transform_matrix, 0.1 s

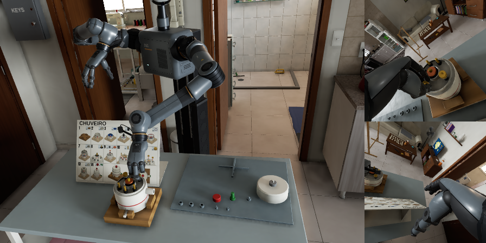R 505 24 1291, 0 0 -100, 100 0 0, 96, tips 17 -13 122, 29 106 123, 6 107 125, -18 107 121. L 632 361 997, 0 0 -100, -81 -59 -1, 8, tips 18 -35 123, 24 -57 124, 6 -62 125, -13 -40 60. Camera 1138 1142 1717, -63 -61 -48, -66 74 -8
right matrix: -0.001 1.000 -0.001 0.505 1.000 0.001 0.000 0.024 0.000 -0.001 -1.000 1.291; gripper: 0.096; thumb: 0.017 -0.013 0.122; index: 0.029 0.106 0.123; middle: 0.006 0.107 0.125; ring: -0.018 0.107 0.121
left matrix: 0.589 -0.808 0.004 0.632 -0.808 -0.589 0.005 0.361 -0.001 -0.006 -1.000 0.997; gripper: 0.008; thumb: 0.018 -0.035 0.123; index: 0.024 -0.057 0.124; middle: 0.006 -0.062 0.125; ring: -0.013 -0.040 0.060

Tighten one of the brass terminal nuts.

right matrix: -0.001 1.000 0.000 0.505 1.000 0.001 0.000 0.024 0.000 0.000 -1.000 1.291
left matrix: 0.159 -0.987 0.001 0.632 -0.987 -0.159 -0.004 0.362 0.004 0.000 -1.000 0.998; gripper: 0.000; thumb: 0.018 -0.047 0.119; index: 0.024 -0.054 0.123; middle: 0.006 -0.054 0.122; ring: -0.013 -0.041 0.057
